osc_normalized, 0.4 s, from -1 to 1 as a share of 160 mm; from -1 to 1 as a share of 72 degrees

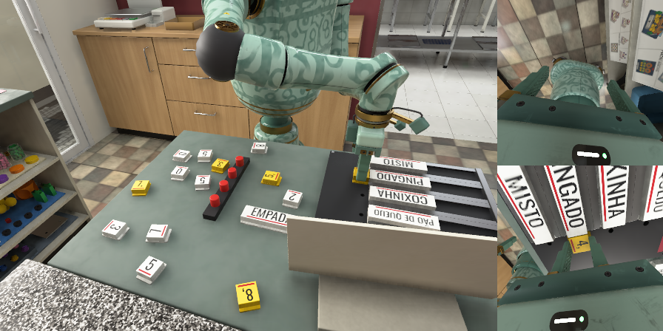R 466 -249 897, 0 0 -100, 44 -90 0, 33. L 345 44 734, 0 0 -100, 0 -100 0, 110. Base. Camera 683 -794 1312, -60 55 -58, 71 70 -6

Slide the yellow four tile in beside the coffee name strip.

[0.155, 0.074, 0.000, 0.000, 0.000, 0.000, 1.00, 0.000, 0.000, 0.000, 0.000, 0.000, 0.000, -1.00, 0.000, 0.000, 0.000]
